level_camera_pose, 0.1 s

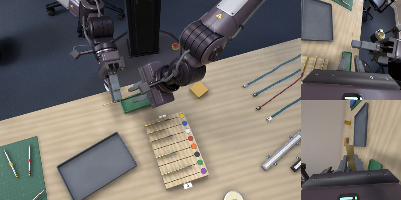R -91 728 352, 25 34 -91, -31 92 26, 22. L -39 724 360, -61 79 9, -34 -36 87, 22. Camera 1629, 1 90 43, 100 -1 0
R477682338525534409469592526022 L490681340439579509466464587022

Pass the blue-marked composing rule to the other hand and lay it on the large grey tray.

R477682338525534409469592526014 L494677339439579508466464587022
